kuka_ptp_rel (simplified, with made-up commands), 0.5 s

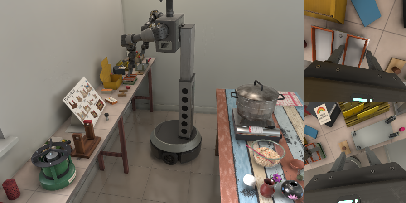R joints 96 46 -123 131 -62 -34 -11, 447 -300 1003, 34 0 -94, 0 -100 0, 60. L joints 76 -14 -119 68 -66 -13 2, 491 -29 863, 16 10 -98, 13 -99 -8, 69. Torso joints 876. Base. Camera -538 2156 1794, 30 -83 -46, -95 -32 -4

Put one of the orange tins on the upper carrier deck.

R: PTP_REL {A1 0.01, A2 -0.05, A3 -0.01, A4 0.03, A5 -0.04, A6 -0.01, A7 0.08}
L: PTP_REL {A1 7.19, A2 3.77, A3 5.64, A4 11.88, A5 -6.48, A6 0.44, A7 6.36}
